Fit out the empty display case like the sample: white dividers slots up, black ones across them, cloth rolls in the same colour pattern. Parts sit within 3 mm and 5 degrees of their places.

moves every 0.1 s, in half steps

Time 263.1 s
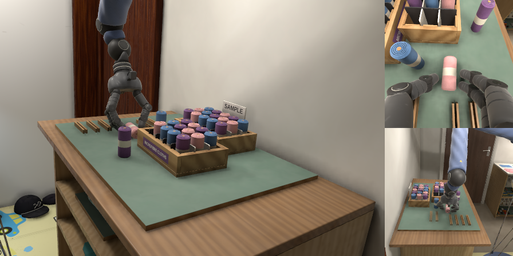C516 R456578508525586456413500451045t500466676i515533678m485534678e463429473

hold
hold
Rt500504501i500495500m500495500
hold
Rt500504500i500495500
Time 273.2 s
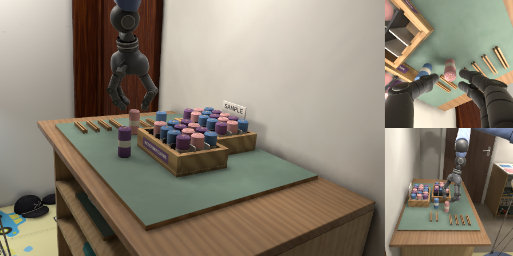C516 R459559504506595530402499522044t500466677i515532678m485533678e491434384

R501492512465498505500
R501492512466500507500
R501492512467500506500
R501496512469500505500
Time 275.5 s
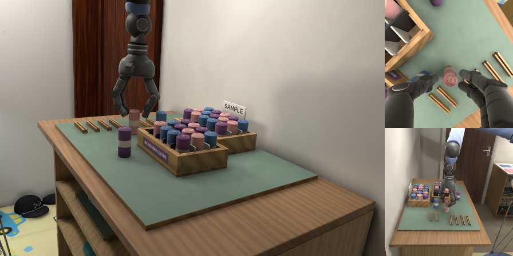C516 R459566508499600500402500521044t500466677i515532678m485533678e488429417

R497500502500500497500
Rt500505500i500495500m500495500
Rt500505500i500495500m500495500
Rt500505500i500495500m500495500
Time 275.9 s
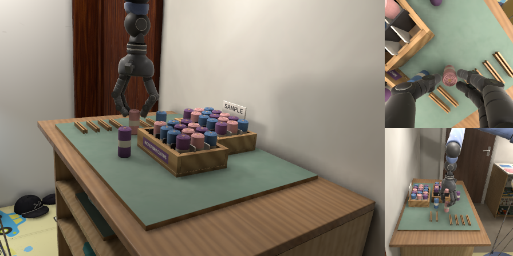C516 R459566508501600500402501521032t500472677i515527678m485527678e488429417

Rt500505500i500495500m500495500
Rt500502500i500495500m500495500
Rt500499500i500500499m500495500
Ri500501500m500494500
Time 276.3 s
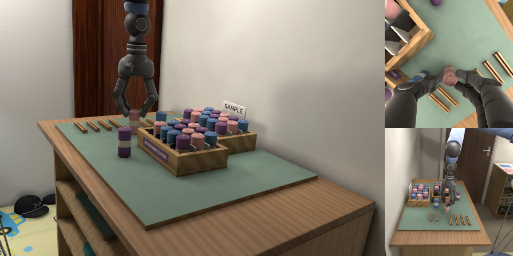C516 R459566508501600500402501521026t500474677i515524678m485522678e488429417

Rt500505498i500497499m500498499
Rt500510497i500494498m500497498
R498498501t500508498i500495499m500499499
R500480500500498500500m500497499
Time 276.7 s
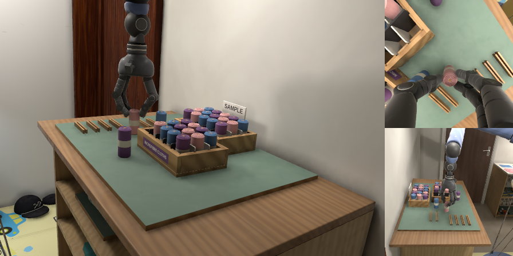C516 R459565508501600500402501521025t500476676i515524678m485522678e488428417

R505458494500494500500t500507498i500494498m500495498
R526444474500482500500i500493498e495446455
R546438455498470501500e494440433
R557438445500460503500t500508497i500493498m500494498e492440423
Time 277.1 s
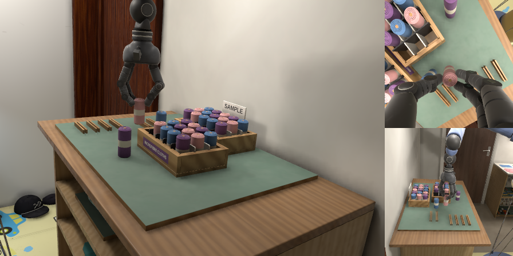C516 R465554502500600500400500508024t500476676i515524678m485521678e487419408

R561442442500454503500t500509497i500492498e488442420
R564446442500456500500t500510497i500491498m500493498e486446424
R561452444498462501500e486454432
R556460448498474501500e486464439
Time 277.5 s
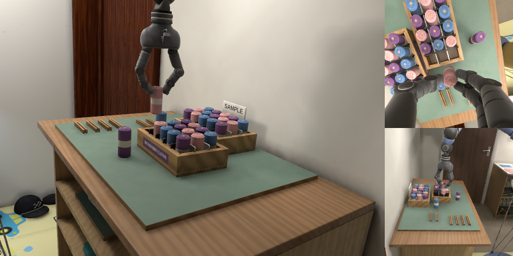C516 R480541489499600500403499475024t500476676i515523678m485521678e484407391

R549474455499488498500
R529500472499496498500
R509520491t500506498i500494498m500495499
R498518501
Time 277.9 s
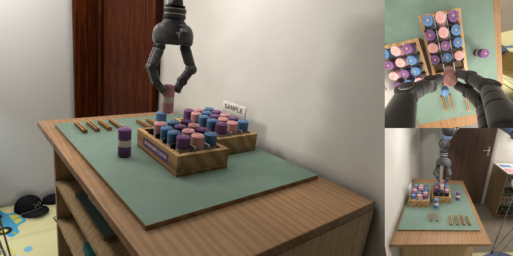C516 R487540482499600500405499469024t500476676i515523678m485521678e484406384

R498506504
Rt500507498
hold
hold
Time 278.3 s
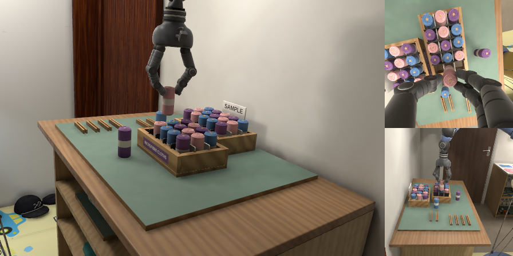C516 R487541482499600500405499469024t500476676i515523678m485521678e484406385

hold
hold
R495512503497500500500
R495524506494500499500
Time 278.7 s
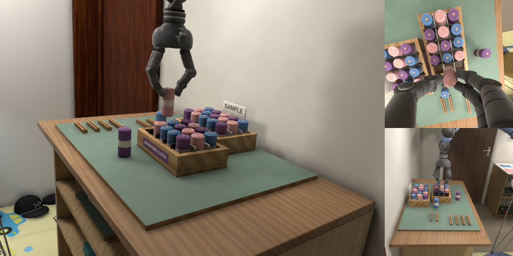C516 R487542482499600498405499470024t500476676i515523678m485521678e484407386

R496534505
R497538502
R497544500e509522506
R497548500e509524509
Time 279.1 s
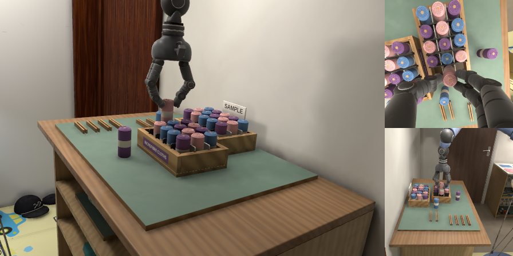C516 R487551482499600497405499470024t500476676i515523678m485521678e486412389

R498548501e509526506
R498544501
R497536502
R496530501
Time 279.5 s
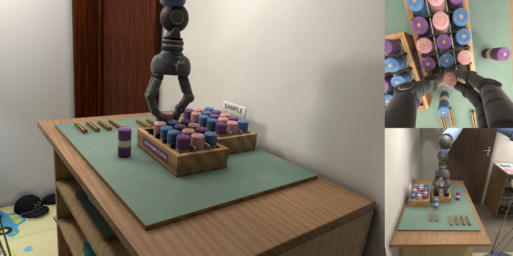C516 R487561483499600497405499470024t500476676i515523678m485521678e488418392

R497518500
R498512501
R497510502
R497510502
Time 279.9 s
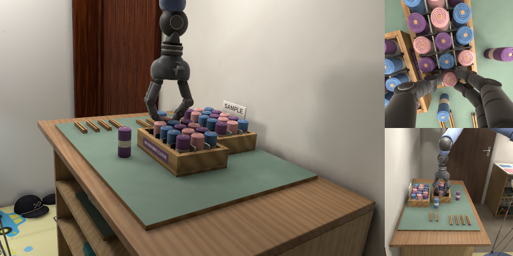C516 R487563483500600497405499470024t500476676i515523678m485521678e489420392

hold
Ri500493498m500495498
Rt500508498i500492498m500494498
Rt500509497i500491497
Rm500493498
hold
Rt500507498i500493498m500495498
Rt500502499i500498499m500498499
Rt500499500i500501500m500501500
Rt500498500i500502500m500502500
Rt500497500i500503500m500503500
Rt500496500i500504500m500505500
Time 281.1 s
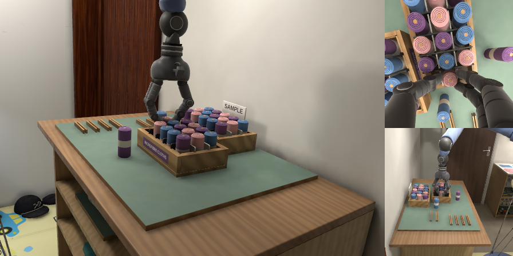C516 R487564483500600497405499470028t500474676i515525678m485523678e489421392

Rt500492500i500508500m500510500
Rt500494500i500506500m500508500
Rm500507500
Rm500505501
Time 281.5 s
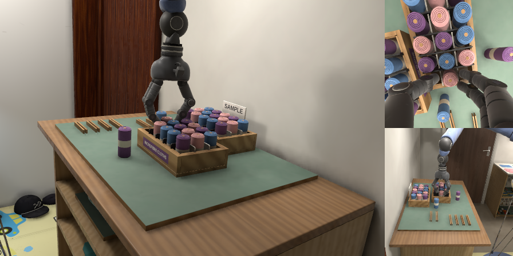C516 R487564483500600497405499470042t500467676i515532678m485531678e489421392

Rm500504501
Rm500501500
Rm500499500
hold
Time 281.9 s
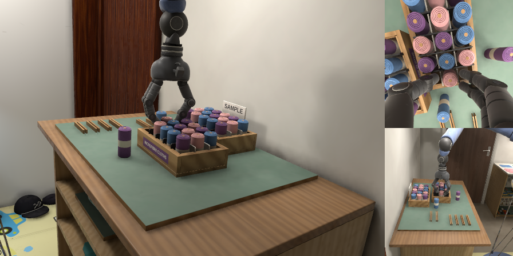C516 R487564483500600497405499470044t500466676i515533678m485533678e489421392

hold
R498478501
R496458505500504500500
R492448530500530500500e493474507
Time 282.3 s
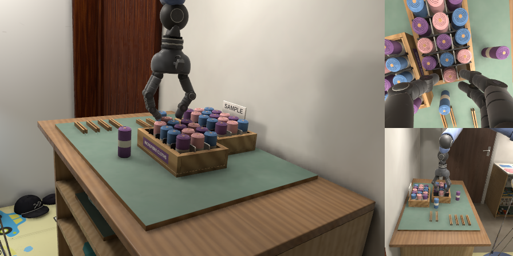C516 R487558484500600498403499474044t500466676i515533678m485533678e488418391

R486454559500556500500e496486532
R481474584502574499500e501510553
R480500593502580499500e505532565
R481514587500562497500
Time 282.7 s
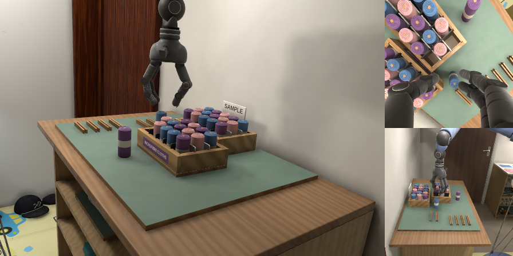C516 R483553502499600499404499528044t500466676i515533678m485533678e488420402

R483522576500540497500
R487526551502520499500
R492528520
R495516503
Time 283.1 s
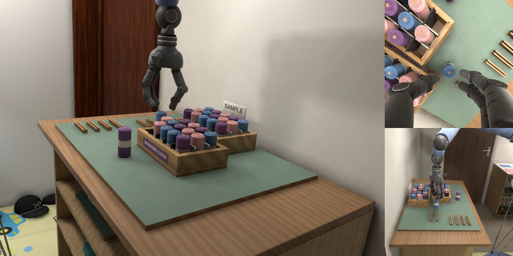C516 R481558511499600499409500541044t500466676i515533678m485533678e488427413

R497508500
hold
hold
hold
hold
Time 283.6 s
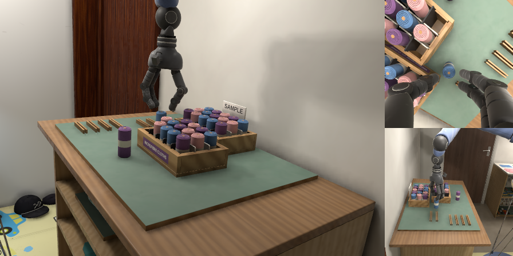C516 R481559511499600500409500540044t500466676i515533678m485533678e489427413

R500514503500502500500t500503500i500497500m500496500
R501530504t500505500i500495500m500495500
R498532504m500495500
R497526502t500504500i500495500m500495500e501508504
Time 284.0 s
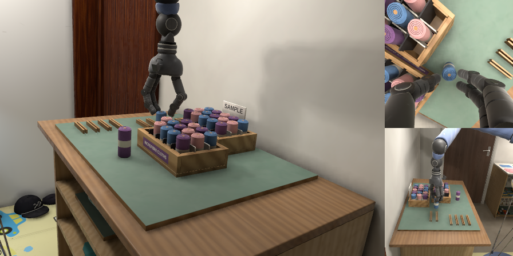C516 R481564511499600500409499541035t500471676i515528678m485528678e489431414

R497516502t500504500i500495500m500495500
Rt500504500i500495500m500495500
Rt500504500i500495500m500495500
Rt500499500i500501500m500495500
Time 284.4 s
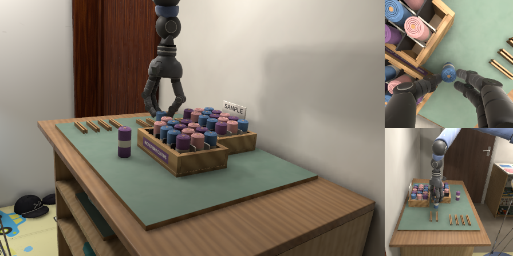C516 R481566511499600500409500541027t500474677i515525679m485522678e489431415

Ri500501500m500495500
Rm500495500
R497502500m500495500
Rm500495500
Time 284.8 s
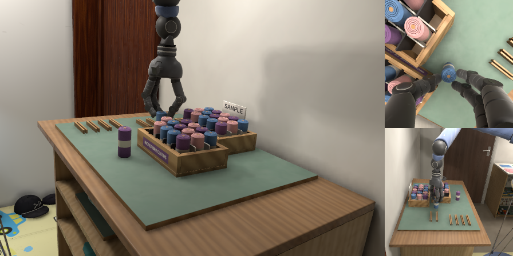C516 R481566511499600500409500541026t500472677i515526678m485516678e489431414

Rm500495500
Rm500495500
Rm500495500
Rm500495500
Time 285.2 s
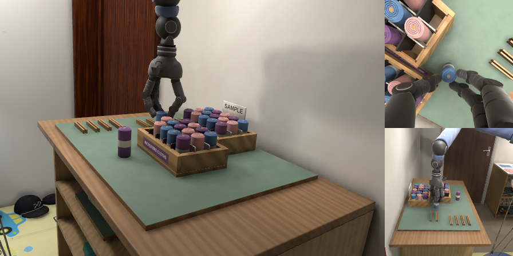C516 R481566511499600500409500541023t500472676i515526678m485510678e489431414

Rt500502499i500497499m500499499
Rt500506498i500494498m500497498
Rt500504500i500494500m500498500
Rt500501500i500498500m500498500
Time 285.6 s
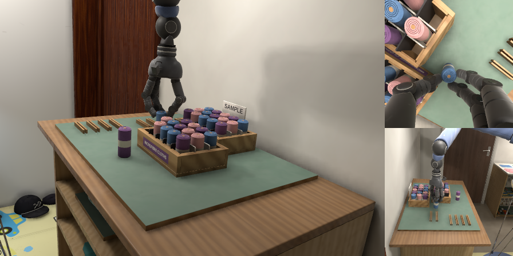C516 R481566511499600500409500541019t500474676i515525679m485508678e489431414

Rt500504499i500495498m500496499
R498498501t500508497i500492497m500494497
R498484501i500493497
R499466498t500509498i500492498
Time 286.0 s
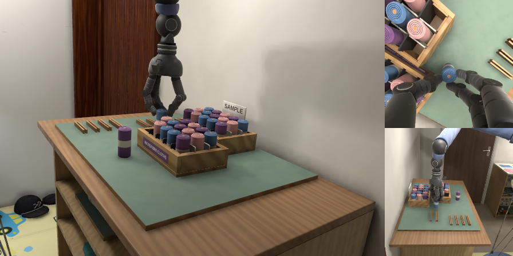C516 R481563511499600500409500541017t500475676i515524678m485504676e489430414

R510446486t500505499i500494499m500499501
R522436469500502500500
R534434454498504501500i500493498m500499500e495450447
R536438447497504502500t500506498i500491497m500498499e492450447
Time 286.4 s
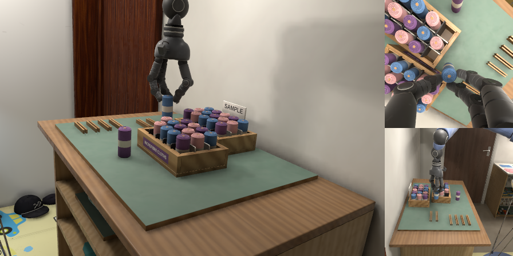C516 R487549503499600499410499543017t500475676i515525678m485504677e488421405

R539438448t500507498i500490497m500497498
R537444449498502501500t500508497
R532462455t500509497i500490497m500497499
R523484467497502500500t500506498i500492498m500499500
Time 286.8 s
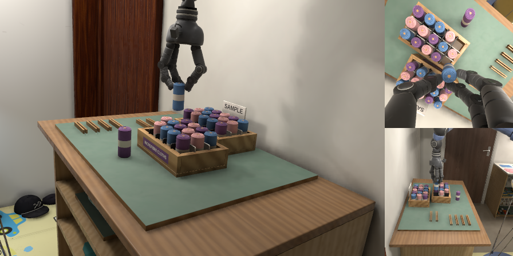C516 R495539492498600499410499544016t500476676i515525678m485504676e487414392

R513506484
R503518498
R498516501
hold
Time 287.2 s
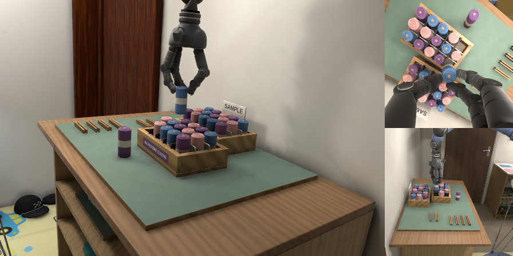C516 R497541491498600498410499545016t500476676i515525678m485504677e487415391

hold
hold
hold
hold
hold
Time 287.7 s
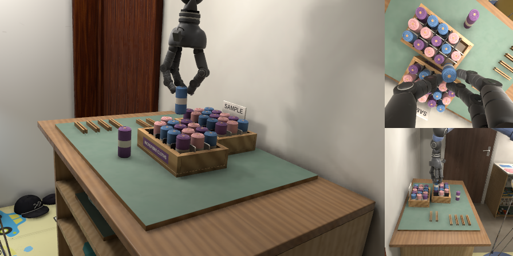C516 R497541490499600498411500545016t500476676i515525678m485504677e487415391

R498512501501498504500
R498522501500496507500e504512502
R497532500e505514507
R496536501e506520508
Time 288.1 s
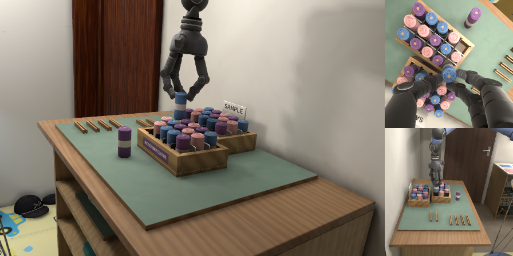C516 R497546490495600498410497543016t500476676i515525678m485504677e488418392

R497544502e508528504
R498550501e507530507
R498550501e507528507
R497544500
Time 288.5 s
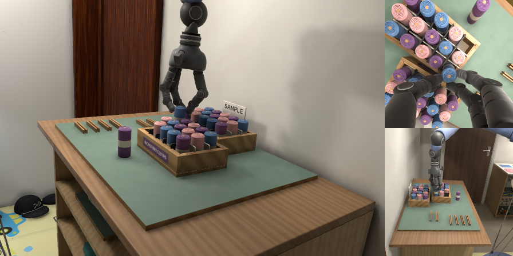C516 R497557490495600498410496543016t500476676i515525678m485504677e490424394

R496536501
R496526501
R497518502
R498514501
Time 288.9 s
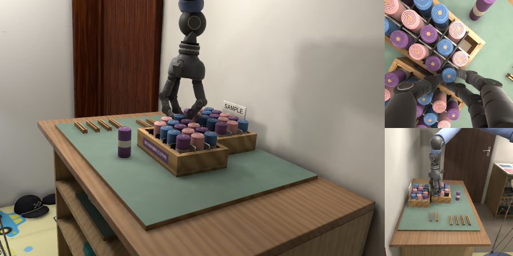C516 R497562490495600498410497543016t500476676i515525678m485504677e491428395

R498510501
R498508501
hold
Ri500490497
Rt500506498
Rt500507498i500489496m500498499
Rt500508498m500497499
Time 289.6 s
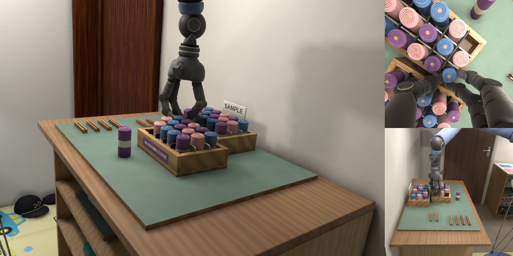C516 R497563490495600498410497543016t500476676i515524678m485504677e491430395

hold
Rt500506499i500492498m500498500
Rt500502500i500497500m500500499
Rt500499500i500501500m500501500
Rt500498500i500502500m500503500
Rt500496499i500503499m500504500
